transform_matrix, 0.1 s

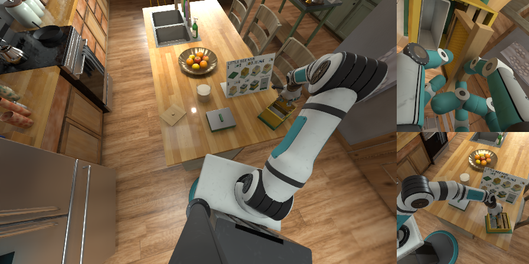R 719 -207 264, 29 -37 -88, 33 -83 45, 35, tips 0 -35 147, 14 -3 147, -13 -17 93, -15 15 150, -33 -11 147. Base. Camera 2 203 968, 40 12 -91, 29 -96 0
matrix: 0.900 0.326 0.290 0.719 0.419 -0.832 -0.365 -0.207 0.122 0.450 -0.885 0.264; gripper: 0.035; thumb: 0.000 -0.035 0.147; index: 0.014 -0.003 0.147; middle: -0.013 -0.017 0.093; ring: -0.015 0.015 0.150; little: -0.033 -0.011 0.147
base: 0.000 0.000 0.000

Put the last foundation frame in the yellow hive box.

matrix: 0.900 0.326 0.291 0.732 0.420 -0.828 -0.371 -0.221 0.120 0.456 -0.882 0.238; gripper: 0.020; index: 0.003 0.003 0.139; ring: -0.004 0.006 0.145
